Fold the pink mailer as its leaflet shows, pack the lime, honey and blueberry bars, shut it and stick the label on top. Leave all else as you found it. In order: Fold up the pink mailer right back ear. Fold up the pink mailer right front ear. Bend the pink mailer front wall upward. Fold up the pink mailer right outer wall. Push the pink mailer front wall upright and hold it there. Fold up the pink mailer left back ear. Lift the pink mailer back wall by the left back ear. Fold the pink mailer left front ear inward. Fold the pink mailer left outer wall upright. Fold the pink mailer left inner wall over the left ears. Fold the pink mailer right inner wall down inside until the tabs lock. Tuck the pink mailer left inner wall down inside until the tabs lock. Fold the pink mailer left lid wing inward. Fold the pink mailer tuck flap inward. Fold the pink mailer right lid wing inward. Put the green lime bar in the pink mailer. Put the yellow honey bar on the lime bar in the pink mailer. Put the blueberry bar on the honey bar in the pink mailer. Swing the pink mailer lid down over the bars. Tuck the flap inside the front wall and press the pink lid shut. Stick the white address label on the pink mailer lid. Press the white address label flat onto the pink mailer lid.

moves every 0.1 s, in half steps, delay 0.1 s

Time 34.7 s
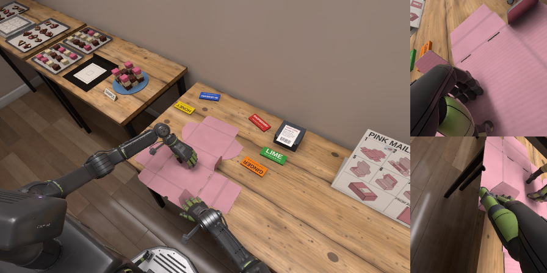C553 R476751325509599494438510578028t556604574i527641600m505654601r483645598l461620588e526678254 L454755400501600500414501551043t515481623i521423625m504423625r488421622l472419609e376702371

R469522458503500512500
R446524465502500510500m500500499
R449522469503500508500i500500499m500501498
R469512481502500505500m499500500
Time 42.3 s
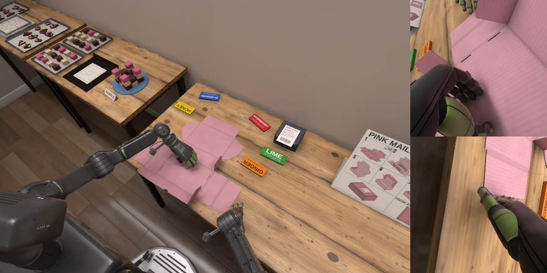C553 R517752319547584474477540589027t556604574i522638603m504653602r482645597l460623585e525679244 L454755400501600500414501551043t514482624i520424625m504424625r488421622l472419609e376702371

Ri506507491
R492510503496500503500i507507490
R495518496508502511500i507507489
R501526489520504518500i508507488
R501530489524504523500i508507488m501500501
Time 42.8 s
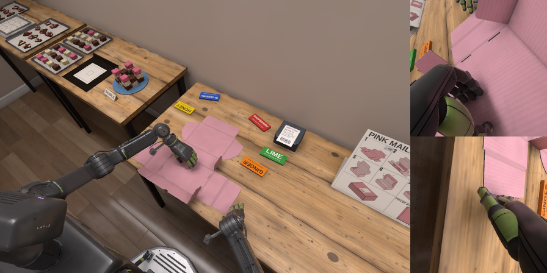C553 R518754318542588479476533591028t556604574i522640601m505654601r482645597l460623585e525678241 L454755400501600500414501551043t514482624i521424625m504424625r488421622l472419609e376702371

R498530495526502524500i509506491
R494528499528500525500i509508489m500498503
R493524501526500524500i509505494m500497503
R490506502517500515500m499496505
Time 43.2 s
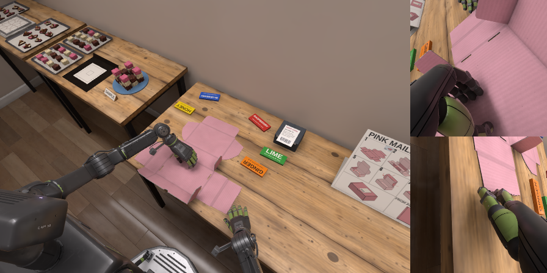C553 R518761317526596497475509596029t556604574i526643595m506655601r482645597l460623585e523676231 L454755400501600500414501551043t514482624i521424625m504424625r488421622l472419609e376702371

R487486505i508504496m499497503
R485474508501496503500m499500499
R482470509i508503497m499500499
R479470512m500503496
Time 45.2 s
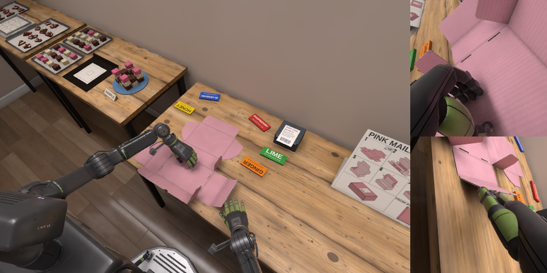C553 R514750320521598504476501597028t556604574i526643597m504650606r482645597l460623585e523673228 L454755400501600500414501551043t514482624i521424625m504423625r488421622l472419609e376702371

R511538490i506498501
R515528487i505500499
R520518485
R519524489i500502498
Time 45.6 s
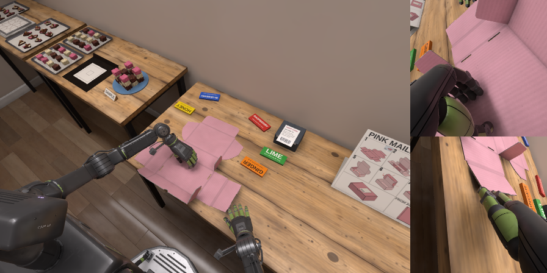C553 R518757316521598503475502597026t556604574i531641599m504650606r482645597l460623585e523673227 L454755400501600500414501551043t514482623i521424625m504423625r488421622l472419609e376702371

R506534496i496502498
R487526509504500502500i496502498
R473510518505500507500i497501499
R467500522500500518500m501503496
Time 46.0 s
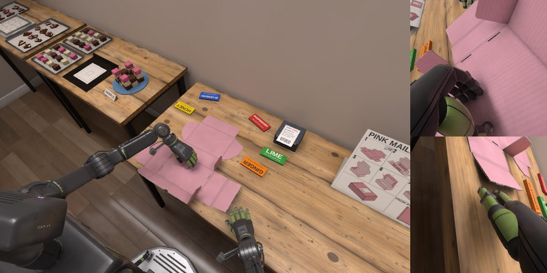C553 R518762317520598505474500597028t556604574i528643597m504651605r482645597l460623585e523675228 L454755400501600500414501551043t514482624i521424625m504423625r488421622l472419609e376702371

R465492521495502524500
R451486514499508515500m501503495
R434486504505514504500m500499500
R431486500506516501500e481534475
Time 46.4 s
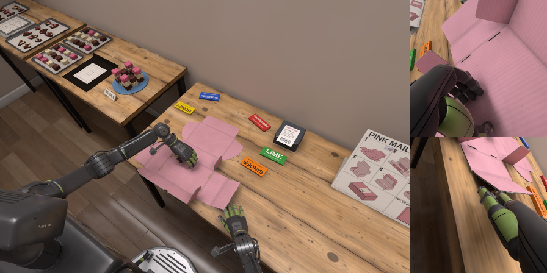C553 R508761319508600505479497598028t556604574i527643597m505651605r482645597l460623585e523677230 L454755400501600500414501551043t515482624i521424625m504423625r488421622l472419609e376702371

R441488507505518504500m500499500
R447494512499516511500m500505494
R449496518498514513500
R450494525498512513500i501501499
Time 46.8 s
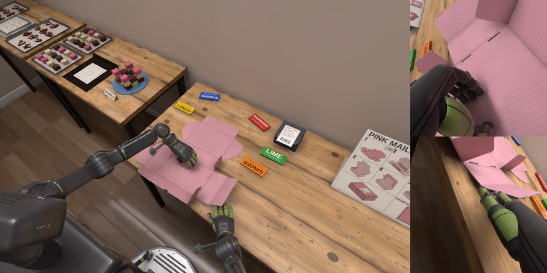C553 R496759321504600506492495599026t556604574i526642598m504649608r482645597l460623585e520684227 L454755400501600500414501551043t514482624i521424625m504423625r488421622l472419609e376702371

R453486551497506507500
R457476575496494503500m500499500
R465470581502480501500i502503497m500503496
R474474572507468499500i503503497
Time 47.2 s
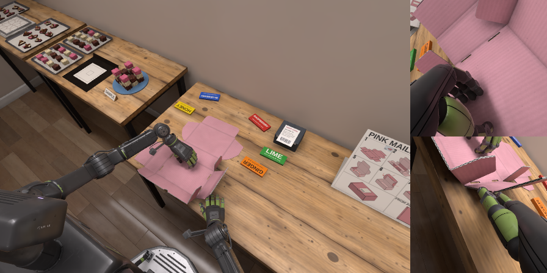C553 R486756332499600504493496600026t556604574i526642599m504649608r482645597l460623585e518692236 L454755400501600500414501551043t514482624i521424625m504423625r488421622l472419609e376702371

R475486566511464501500i503503496
R477498558510468503500
R483502536506482501500
R496502509i503503496m500499500
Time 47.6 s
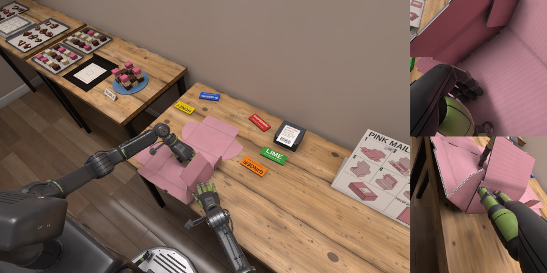C553 R481754345497599510470489595027t556604574i526643597m504650606r482645597l460623585e519693249 L454755400501600500414501551043t514482624i521424625m504423625r488421622l472419609e376702371

R520502481i503502498m500503496
R542506458m500504495
R551524445i502501499
R550532438i501500500
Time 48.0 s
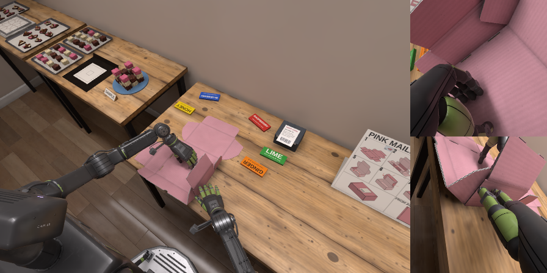C553 R487755339497599511470489595028t556604574i528645595m504650607r482645597l460623585e520690245 L454755400501600500414501551043t515482624i521424625m504423625r488421622l472419609e376702371

R551510431i499499501
R557478432i498498502m500499500
R572460448496496498500i498498502m500503496
R576450468493492497500
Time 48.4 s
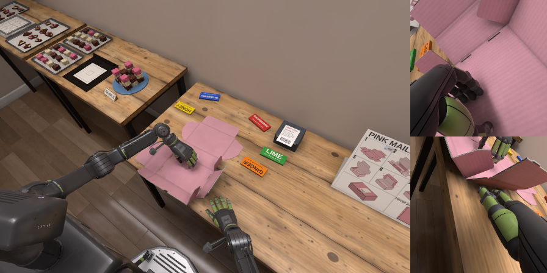C553 R499754324497599510469489595027t556604574i528644596m504649608r482645597l460623585e522680232 L454755400501600500414501551043t514482624i521424625m504423625r488421622l472419609e376702371

R566432487493490497500
R547416498492490498500
R527406509490490497500
R507404517490492497500m500499500
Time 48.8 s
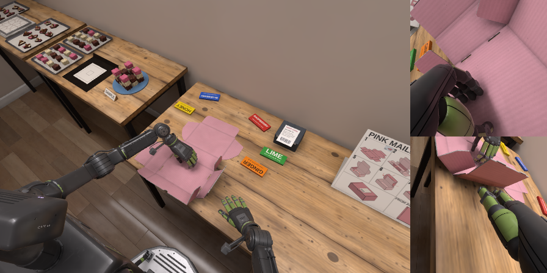C553 R512739321498600505462494593028t556604574i527643596m504650606r482645597l460623585e524670226 L454755400501600500414501551043t514482624i521424625m504423625r488421622l472419609e376702371

R500416518493494497500m500503496
R499440515495494497500
R499468511
R499490506
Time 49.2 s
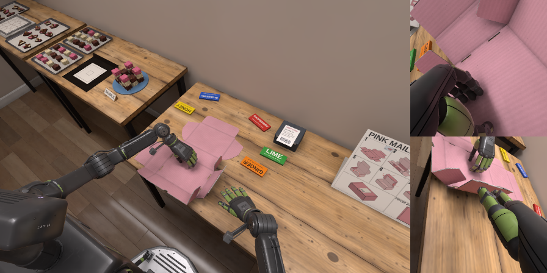C553 R513723323500600501458499591027t556604574i527643596m504650607r482645597l460623585e525666228 L454755400501600500414501551043t514482624i521424625m504423625r488421622l472419609e376702371

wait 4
R498500504
hold
hold
R498500504
Rt504497502i499498503
Rt520478513i498490511m500499500r501498503l500499501
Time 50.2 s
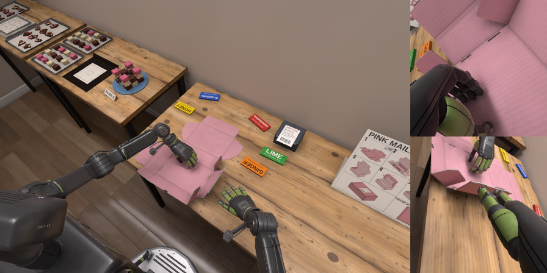C553 R512723323500600500458500591028t556604574i527643597m504650606r482645597l460623585e525666229 L454755400501600500414501551043t514482624i521424625m504423625r488421622l472419609e376702371

Rt520449532i496481518m500485511r502489510l502496505
Rt497422544i495472521m499469517r503481516l505494508
Rt452409539i496473517m500461515r504474518l509488512
Rt445433521m500472507r503475514l509487512
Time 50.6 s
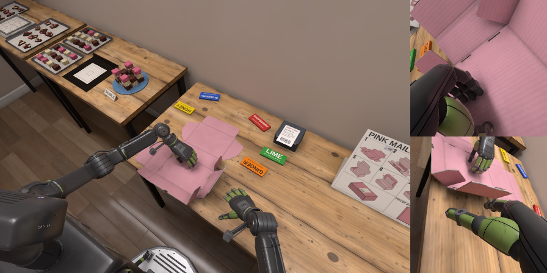C553 R512723323500600500458500591064t571545612i522620617m504627621r485631610l464619590e525666229 L454755400501600500414501551043t514482624i521424625m504423625r488421622l472419609e376702371

Rt456461505i499490505m500486502r502481509l506491508
Rt480481497r501489504
Rt491493498i500497501m500498500r501494501l501495503
R479496521502504501500t496511500i500488501m500487500r500486500l502488506
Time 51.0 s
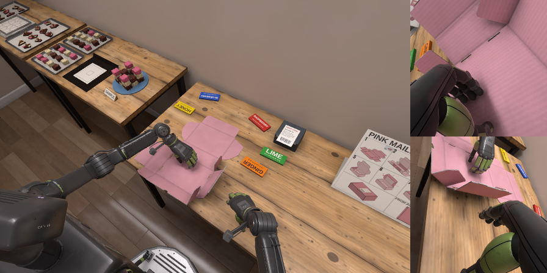C553 R512723323500600500458500591096t518490624i521605625m504607625r487608621l471607600e525666229 L454755400501600500414501551043t514482624i521424625m504423625r488421622l472419609e376702371

R445492549504512502500t498512501i500488501m500488500e508510535
R423490567504516502500t499512501i500489500m500488500r500488500l501493504e510518558
R416490573504516502500t500502501i500502500m500501500r500497500l500497502e508524571
R417492571504516502500t500514501i500495501m500498500r500498500l500497501
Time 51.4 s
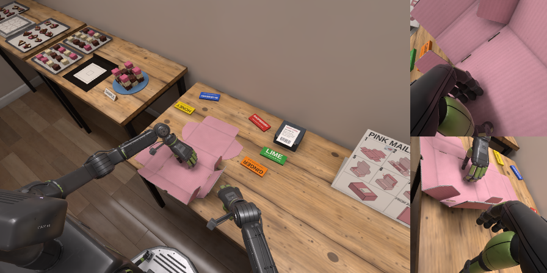C553 R501721334499600503466497594075t515503627i521592626m504594625r487593621l472596606e526669236 L454755400501600500414501551043t514482624i521424625m504423625r488421622l472419609e376702371

R415492570503518504500t500500498i500498500m500497500r500498500
R413498565505520503500t500505501i500493500m500495500l500498501
R412506558508520502500t501518499i500487499m500490499
R409518547513522502500t500497499i500501500m500499500
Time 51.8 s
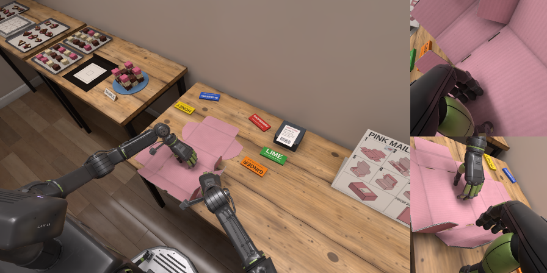C553 R482720349499600507479493598068t515507626i521588626m504591625r487591621l472594608e526676254 L454755400501600500414501551043t515482624i521424625m504423625r488421622l472419609e376702371

R408530538519524502500t500511498i500496500m500496500
R406538528523528502500t499486498i500508499m500504500
R405542523526528501500m500502500
R408548520524528501500e424598539
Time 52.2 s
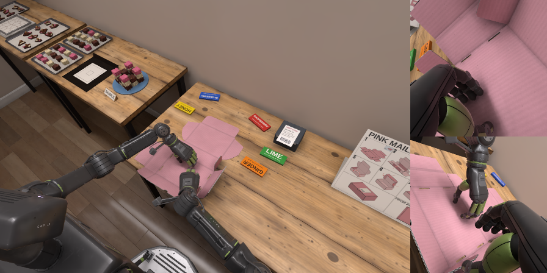C553 R462727356500598521498479598061t515511625i521586626m504588625r487591621l472593608e518692267 L454755400501600500414501551043t515482624i521424625m504423625r488421622l472419609e376702371

R414556521522528500500i500502500e414594532
R430570522521526499500e411586515
R448586520519524498500e417572498
R476570522512518497500e446542496
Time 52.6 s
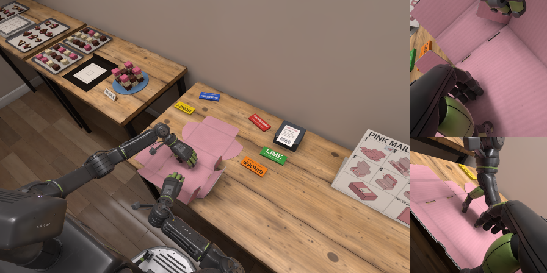C553 R445741361506593536517463591072t515503624i521590625m504590625r487591621l472593608e500712274 L454755400501600500414501551043t515481623i521424625m504423625r488421622l472419609e376702371

R506534529
R522510537496500500500 L489536499
R524500538485498504500
R520504536475500506500
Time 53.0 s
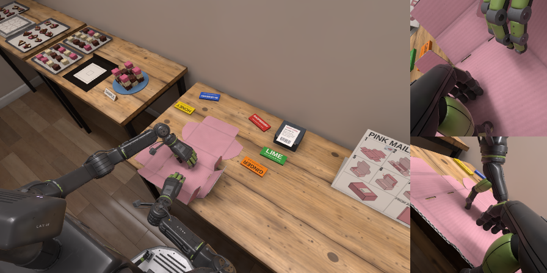C553 R445748367508593537521462590073t515502624i521590625m504590625r487591621l472593608e493717275 L454755400501600500414501551043t515482624i521424625m504423625r488421622l472419609e376702371

R520514536468500507500
R517520533465498508500t500502500
R516522528468498507500t500503500
R510518520468500507500
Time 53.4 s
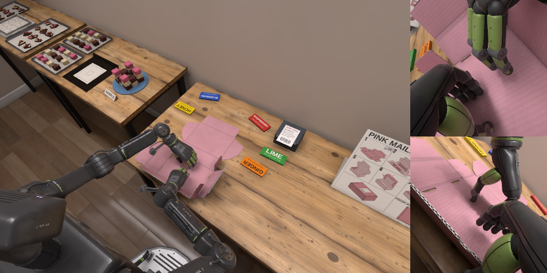C553 R449751373503599515522485596074t515501624i521590625m504590625r487591621l472593608e494712284 L454755400501600500414501551043t514481623i521424625m504423625r488421622l472419609e376702371

R506514514468500507500t500503501
R504516511477500507500t500503501
R503516508
R502516505t501505501
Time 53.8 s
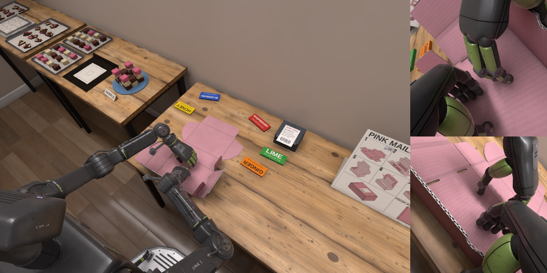C553 R449754374498600496523505597073t515502624i521590625m504590625r487591621l472593608e492708292 L454755400501600500414501551043t514482623i521424625m504423625r488421622l472419609e376702371

R503510504498500499500
hold
R504506502
hold
R504510502
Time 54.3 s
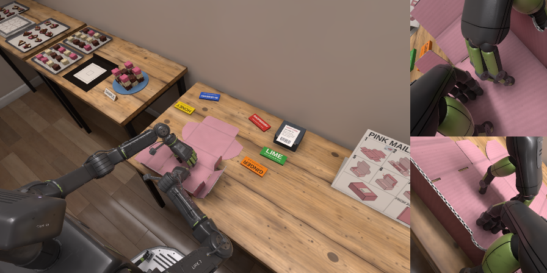C553 R449754374498600495523505597071t515504625i521590625m504590625r487591621l472593608e492708292 L454755400501600500414501551043t514482623i521424625m504423625r488421622l472419609e376702371

R504514502t500502500
R504518502
R502524501
R503528499m500502501
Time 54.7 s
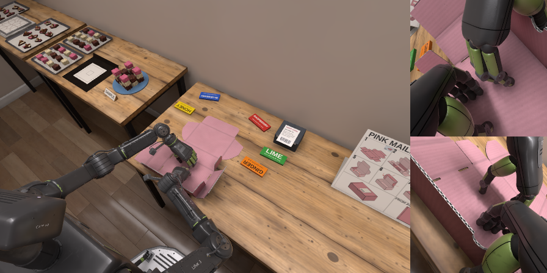C553 R449755375498600496523504597070t515504624i521590625m504589624r487591621l472593608e491709292 L454755400501600500414501551043t514481623i521424625m504423625r488421622l472419609e376702371

R504530497t499501500
R504532497
Rm500504502 L489538499
Ri501502500m500505502
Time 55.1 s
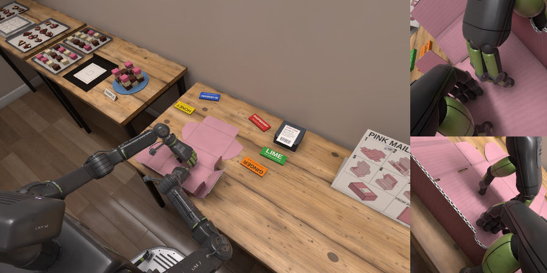C553 R449755375499600499523502597069t515504624i520589625m504588624r487591621l472593608e491709291 L454755400501600501414501551043t514482623i520424625m504423625r488421622l472419609e376702371

Rm501506502
Rt500500501
R504532497m501507503
R504532497487500505500i501503501m501508503
R505534498483500507500i501503500
R504536500480498508500t500502500m501509503
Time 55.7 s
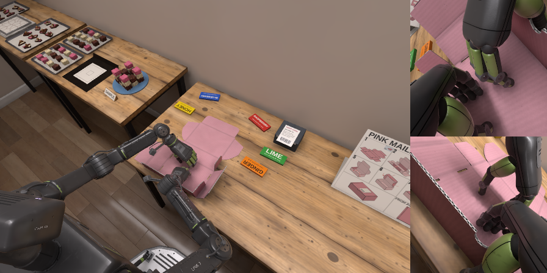C553 R449755375499600498523502597071t515503625i521589625m504588624r487591621l472593608e491709291 L454755400501600501414501551043t514482623i520424625m504423625r488421622l472419609e376702371

R504538497t500499500i501502500m500503502r500495500l500496501
R503540495485500504500t500505500i500499500m500500501r500493500l500493501
Rt500509500i500497500m500498501 L488540501
Rt500506500i500499500m500499501
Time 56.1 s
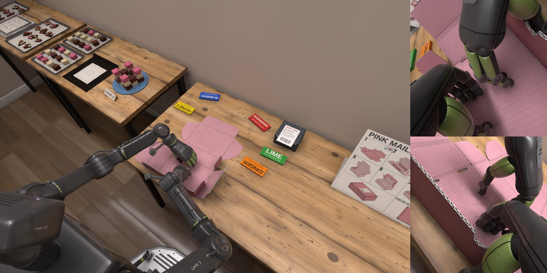C553 R450755375496600496523505597069t515503625i521587625m504586624r487587621l472588609e491709292 L454755400501600501414501551043t514482623i520424625m504423625r488421622l472419609e376702371

Ri500498500m500499501r500497500l500498500
Rt500499500i500500501
Rt500497500
Rt500497500i500501501 L488518501
L491488500
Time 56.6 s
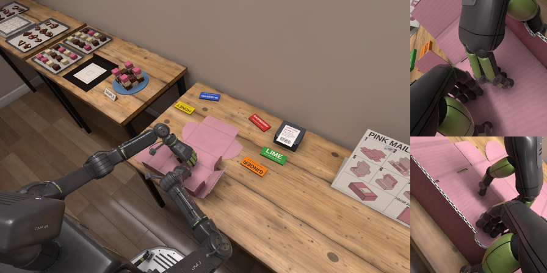C553 R450755376496600496523505597064t515506625i520586625m504585624r487582621l472584609e491709292 L454755400501600501414501551043t514482623i520424625m504423625r488421622l472419609e376702371

Rt500499500m500501501 L483458512502496510500
Rt500499500i501503500 L469432532506490514500t500502501i501500500m500499500
L454438544508488515500
L466470528504492511500t500501500
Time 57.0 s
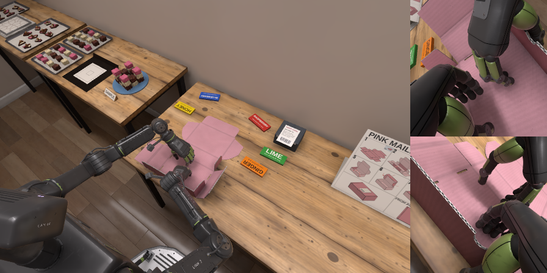C553 R450755376495600496523505597066t515503625i520585625m503583624r487582621l472584609e491709292 L449747403494600503412494548046t515484624i521422626m504422625r488421622l472419609e373699374

L489494510
L502500501
hold
L494496508500498500500
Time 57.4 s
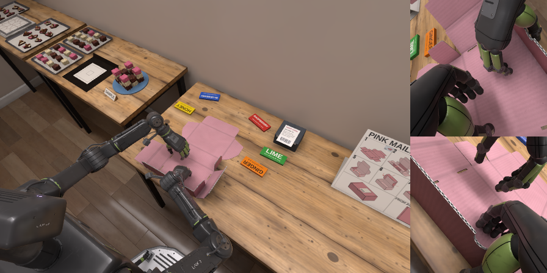C553 R450755376495600496523505597067t515502624i520585625m504584623r487582621l472584609e491709292 L445743407490599504411489545048t515485624i521422626m504421625r488421622l472419609e371697376

L479486525502496501500
L460476541505492504500
L443478550506488512500
L433484556506488516500
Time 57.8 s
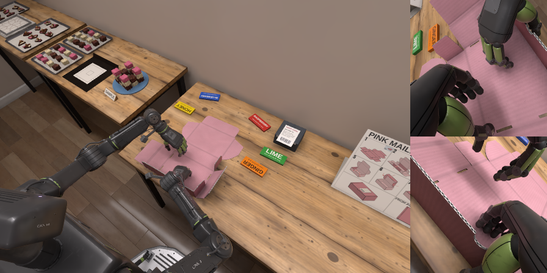C553 R450755376495600496523505597067t515502624i521585625m504584623r487582621l472584609e491709292 L440741411488599505410487541048t515485624i521422626m504421625r488421622l472419609e368696377

L427488558507486519500
L432488554507486517500
L445490545505490513500
L459494534504494511500
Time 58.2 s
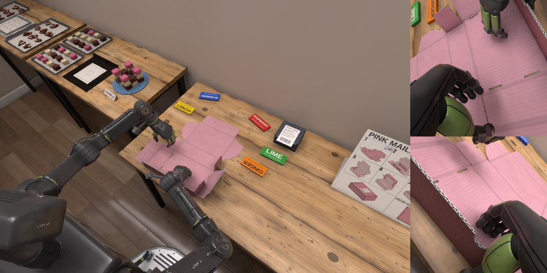C553 R450755376495600496523505597067t515502624i521585625m504583623r487582621l472584609e491709292 L425737423475597508409474531048t515485624i521422626m504421625r488421622l472419609e362691381

R502540487 L481496517502496505500
hold
hold
hold
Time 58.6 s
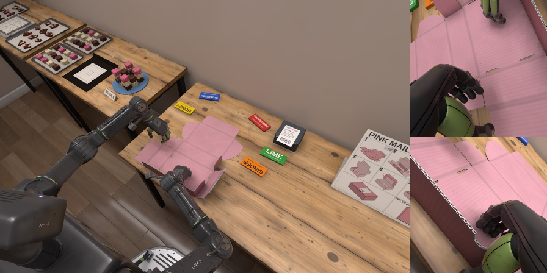C553 R450755376495600496523505597067t515502624i520585625m504583623r487582621l472584609e491709292 L419736427471595509409469528048t515485624i521422626m504421625r488421622l472419609e361689382

hold
L502502501
L504504502
L505506503
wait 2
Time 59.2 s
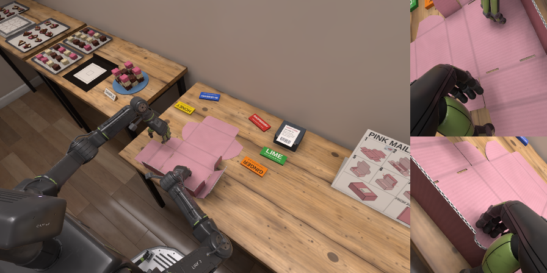C553 R450755376495600496523505597067t515502624i520585625m504583623r487582621l472584609e491709292 L420737427471595509409469528048t515485624i521422626m504421625r488421622l472419609e361689382

hold
Lt502499500i500498500
Lt523489500i501485499m500491502r500497500
Lt547466490i503460491m500472502r499483501l498494499
Lt552445473i504449481m500449494r497462495l494484496
Lt530433458i504455477m500439478r496446483l490469486
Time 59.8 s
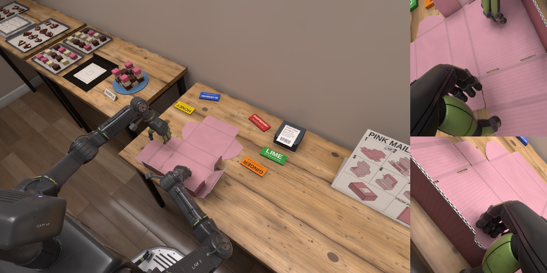C553 R450755376495600496523505597067t515502624i520585625m504583623r487582621l472584609e491709292 L420737428471595509409469528051t537475624i522406625m504411628r487416622l472418609e362689382

Lt496440458i503474481m500455476r496456480l491470483
Lt485463473i502487488l494477483
Lt486482487i501494493m500491491r499490491l497488489
Lt495495497r499494493l498494493
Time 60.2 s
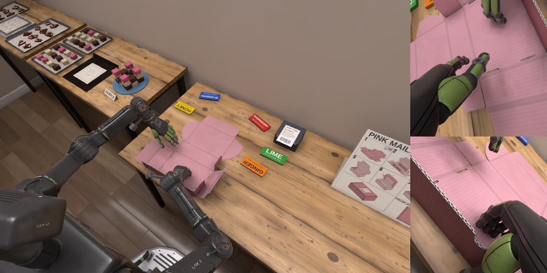C553 R450755376495600496523505597067t515502624i520585625m504583623r487582621l472584609e491709292 L420737428471595509409469528031t562402578i527360601m504350606r483361604l462384592e362689382

R500540487 L500500500t496498500l499497496
R498540481 L497500496 B502500500
R494540475 L495500491t498499500r500499499l500499499 B506501499
R492540471 L493502488 B509502499
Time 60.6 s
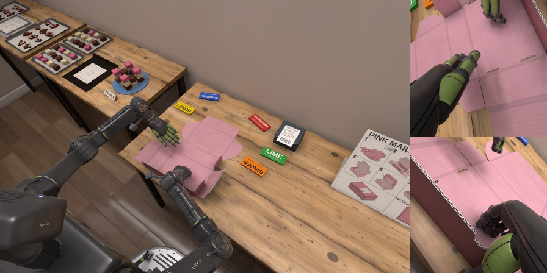C553 R450755376495600496523505597068t515502624i520586624m504584623r487582621l472584609e491709292 L420737427471595509409469528029t556396575i527357597m504346602r482356598l460378585e361689382

R491540469 L490502484 B511502499
R488540465 L487502481t501501500 B513502499
R487540463484498501500 L486502478 B514502498
R487540463 L486500478500498500500t500500499 B514502498
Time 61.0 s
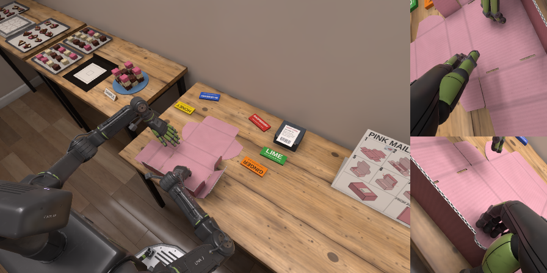C553 R450755376496600496523505597068t515502624i520586625m503584623r487582621l472584609e493710294 L420737427471595509409469528029t556396574i527357597m504346602r482355597l460377585e358692385

R488540465 L488500479t500499500 B512502499
R491540469 L489500481 B511501499
R492540471 L490500484 B509501499
R494540475 L494500490 B506501499
